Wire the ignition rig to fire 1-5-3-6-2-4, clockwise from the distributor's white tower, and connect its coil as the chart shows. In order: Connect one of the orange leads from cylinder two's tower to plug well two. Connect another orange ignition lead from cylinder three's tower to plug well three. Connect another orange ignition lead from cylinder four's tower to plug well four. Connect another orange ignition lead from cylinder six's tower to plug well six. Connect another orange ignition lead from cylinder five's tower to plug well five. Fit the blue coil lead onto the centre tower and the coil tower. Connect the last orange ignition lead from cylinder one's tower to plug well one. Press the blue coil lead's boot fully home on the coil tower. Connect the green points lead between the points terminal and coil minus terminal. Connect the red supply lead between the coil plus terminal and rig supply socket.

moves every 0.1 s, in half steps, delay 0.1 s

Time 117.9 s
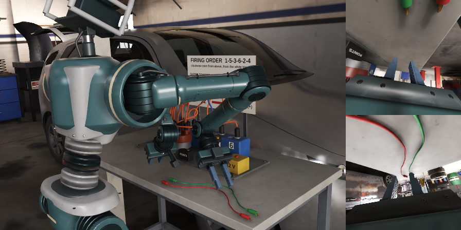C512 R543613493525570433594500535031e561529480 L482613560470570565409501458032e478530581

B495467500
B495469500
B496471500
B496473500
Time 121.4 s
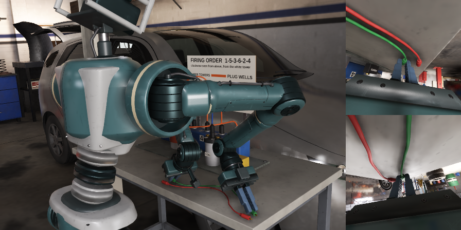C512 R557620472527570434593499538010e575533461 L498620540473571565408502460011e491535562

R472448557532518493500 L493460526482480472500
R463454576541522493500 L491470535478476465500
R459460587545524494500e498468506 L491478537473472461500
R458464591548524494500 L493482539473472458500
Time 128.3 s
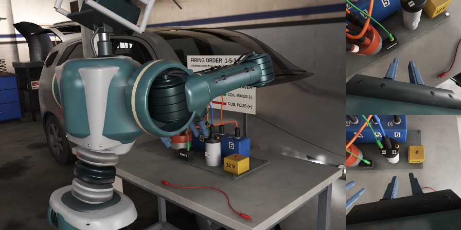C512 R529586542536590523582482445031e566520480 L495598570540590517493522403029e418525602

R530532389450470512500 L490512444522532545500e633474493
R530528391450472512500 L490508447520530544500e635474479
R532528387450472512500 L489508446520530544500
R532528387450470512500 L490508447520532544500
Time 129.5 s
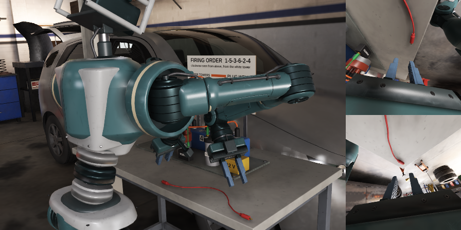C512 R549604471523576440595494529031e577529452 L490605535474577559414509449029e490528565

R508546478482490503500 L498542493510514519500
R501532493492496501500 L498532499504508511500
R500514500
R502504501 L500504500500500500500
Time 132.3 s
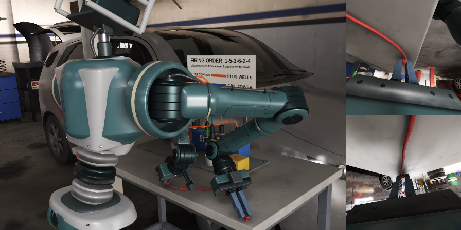C512 R551622466528569433592500538010e576540457 L491622534467569564412501453011e493540558

R503464505510500504500e510462477 L500462500498492490500
R509454521519500509500 L510450506500482479500
R511456536528500514500 L519454511499470467500
R515466544534500516500 L525462514498464459500
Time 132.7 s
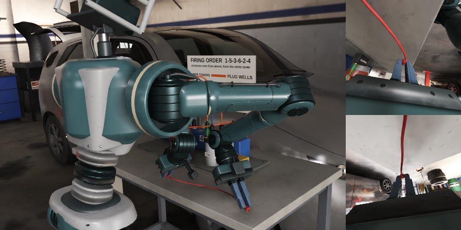C512 R552614470523580444592501538010e578531449 L493613535470575558420513442011e490533564

R516476546535500514500 L529468515498462456500
R516480546535500514500 L531470516498462456500e474460536
R515480547535498514500 L531470516498462456500
R516480548535498514500 L531470516498462456500
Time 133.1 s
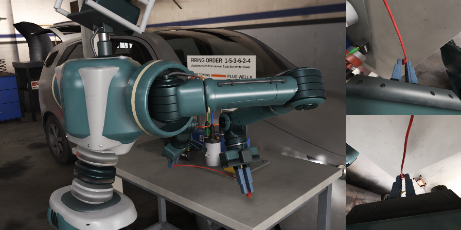C512 R555609480513594467592501539010e578527437 L500606538481584550448535422011e484524572

R516478548535500514500 L531470516498462456500
R515478547535500514500 L531470516498462456500
R515476547535498514500 L532470517500462455500
R515476550535500514500 L532470517500462455500
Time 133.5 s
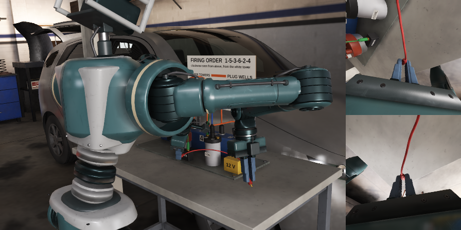C512 R559604491502600494592501540010e577526426 L507599542497589546487545412011e478519579

R515476550537500516500 L532468517498462456500
R515476547537498516500 L533468520498462456500
R515474547535500514500 L533466520500462455500
R515474547535500514500 L533466520498464456500
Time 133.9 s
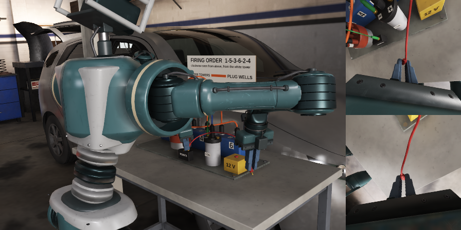C512 R562598502491597520592500540010e575527418 L514592546514588546528541413011e473516583

R515472547535498514500 L533466520498462456500
R515472547535498514500 L530466521498462456500e488488505
R516472548537500516500e495508485 L530466521500462455500
R515470553537500516500e497506497 L531466522500462455500
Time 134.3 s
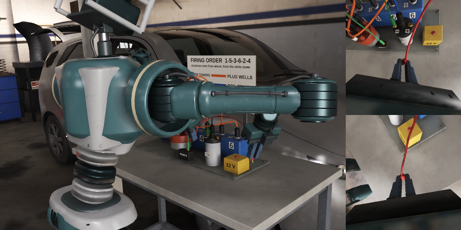C512 R565592513480587545591500541010e574530414 L521584551528581551563524426011e470514585

R512474563537500516500 L534466522498460456500
R503492585528500514500 L543470521500458463500
R495510601519500509500 L554480520501458472500
R484526608512500505500 L570494526502458483500
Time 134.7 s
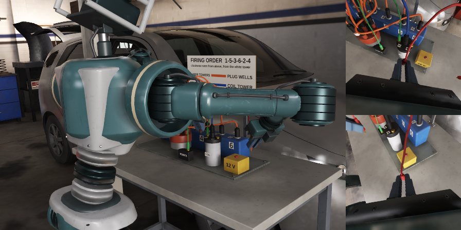C512 R566590530472573562591500541010e576534424 L530578556533573560587502450011e473515582

R479534598e511518597 L573508534501462493500
R474534586e505512592 L557518544501474498500
R474530570e500512574 L536522553500488500500
R479520548e498508551 L522520545
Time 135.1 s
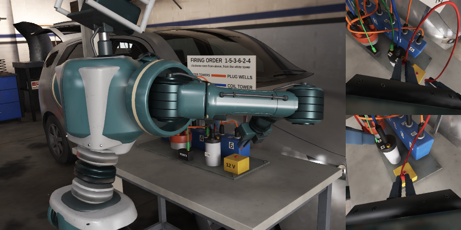C512 R561597549471572564591500541010e578537442 L543581565521572566595500470011e479520578

R488512529e498504533 L512514532
R494506513e498504517 L504506514
Re499500507
hold
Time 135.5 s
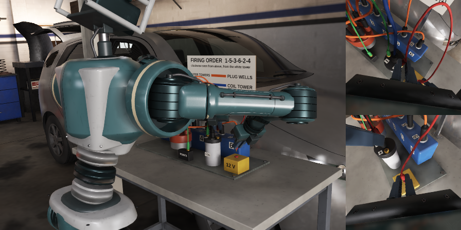C512 R560599554472572564591500541010e577538447 L544582569521572566595500469011e478521579

L500502500
hold
hold
hold
R500510500 L499510502
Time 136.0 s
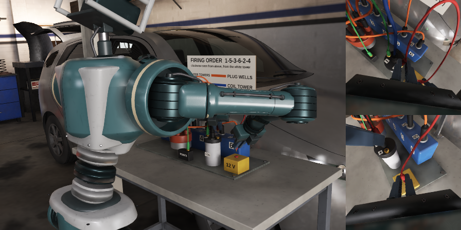C512 R559599553472572564591500541010e577538447 L544582569521572566595500469011e478521579

R499520502 L497520503
R499526502 L499528502
R499528502 L500530500
R500518500 L500520500
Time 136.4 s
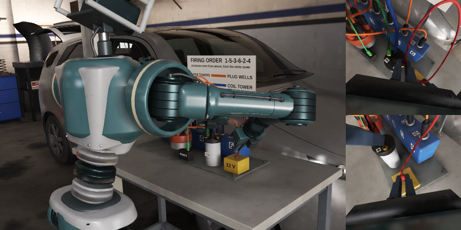C512 R559603554472572564591499541010e577541448 L544587570521572566595500469011e478524579

R500512500
L500508500
hold
L500508500
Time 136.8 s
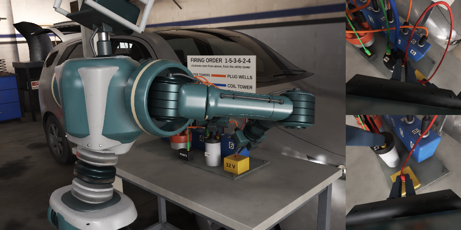C512 R559604554472571564591499541010e577541448 L544588570521571567595500470011e478524579

R500512500 L500514500
R500518500 L498520499e503502497
R500524500 L498524499
R500528500 L498528499
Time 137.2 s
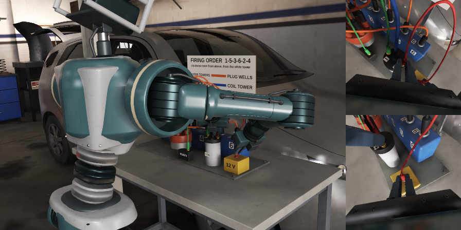C512 R559604554472571565591499541010e577542447 L544589569522570568595499470011e479524579

hold
hold
R500510500 L500510500
R500502500 L500502500
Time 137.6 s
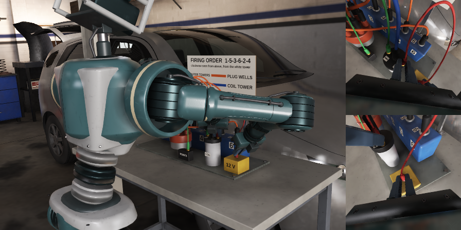C512 R559606554472571565591499541010e577543447 L544589569522570568595499470011e479525578

R500500500
hold
hold
L498500499
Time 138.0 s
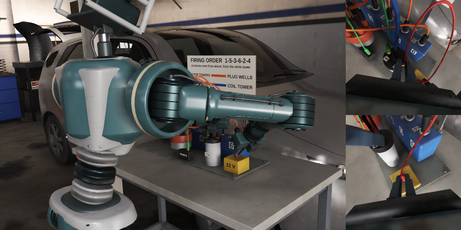C512 R559606554472572564591500541010e577542448 L544589570521572566595500469011e478524579

hold
L498498499
L498496499
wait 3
R501500498500500500510 L498496499500500500510
R500500500500500500506 L498496499500498500506
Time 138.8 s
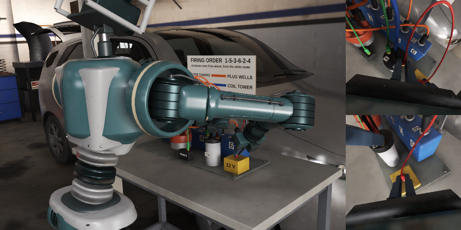C512 R560606554471572564591500541015e577542448 L544589570522572566595500469011e478524579

hold
hold
R502494494e502488494 L500494494
R507480482 L494480482
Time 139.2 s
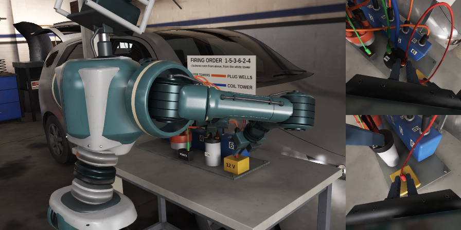C512 R560605553471572564591500541016e577542447 L544588569521572566595500470017e478524579

R516468463 L487466460
R524460444 L481458439
R530454428500500500534 L473452421500500500534e522462469
R529454414 L465452409e526432451
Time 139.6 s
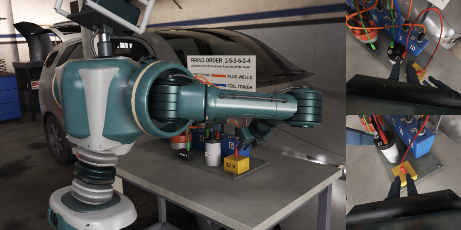C512 R564597542472572564591500541018e578537435 L540580557521572566595500470018e481519575

R520458409 L461458411502500501500e526424443
R511464417 L460466421e520434443
R505472436 L467476437e514454454
R504482456 L477484456e509470465
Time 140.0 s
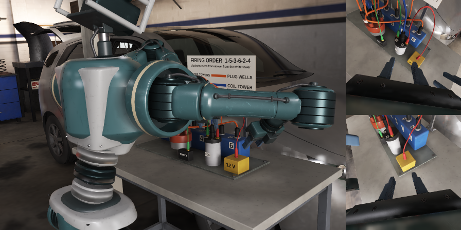C512 R567589524472572564591500541050e575534417 L531572539521572566595500469051e486505563

R502490473 L487490473e506480478
R501496490 Le502490489
hold
hold
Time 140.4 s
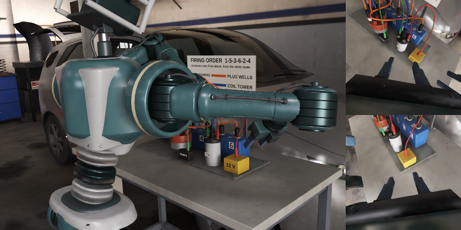C512 R568587521471572564591500541050e573533413 L530571535521572566595500469051e486502560

hold
hold
hold
hold
